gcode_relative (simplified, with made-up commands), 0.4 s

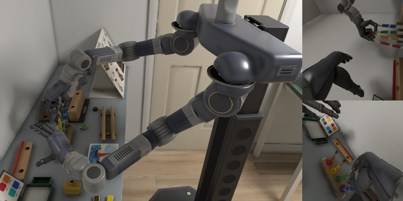R 602 -118 151, 0 0 -100, 92 40 0, 0, tips 18 36 104, 19 56 108, 7 45 63, -10 42 56, -22 42 51. L 631 103 180, 88 -32 -34, -3 69 -72, 96, tips 15 12 123, 21 -106 124, 4 -106 125, -13 -107 122, -28 -104 102. Base. Camera 410 777 788, -17 -82 -54, -98 16 7

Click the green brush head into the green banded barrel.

T1 G91 G1 X-3.5 Y-2.7 Z-0.8 A3.5 B-4.3 C-0.1 S0.2
